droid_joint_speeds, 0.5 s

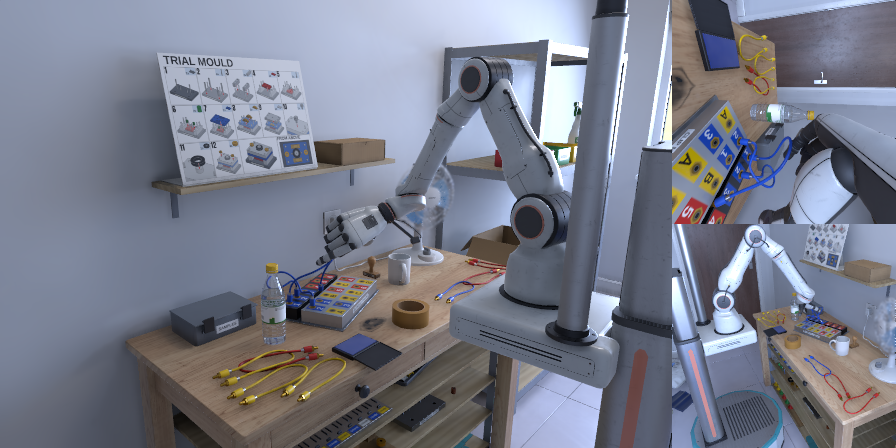R joints 15 28 120 -73 -66 -6, 652 52 176, 76 17 -63, -18 98 4, 58, tips 22 12 176, 21 121 178, 8 62 106, -14 57 93, -31 56 85. Torso joints 555. Base. Camera -311 1085 641, 65 -71 -25, -74 -67 0

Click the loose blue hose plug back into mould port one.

[0.03, -0.12, -0.02, -0.12, -0.07, 0.20, 0.73, 0.003, 0.029, -0.007, 0.002, -0.025, -0.001, 0.000, 0.000, -0.002, 0.000, 0.000, 0.000, 0.000, 0.000, 0.000, 0.000, 0.000, 0.000, 0.000]
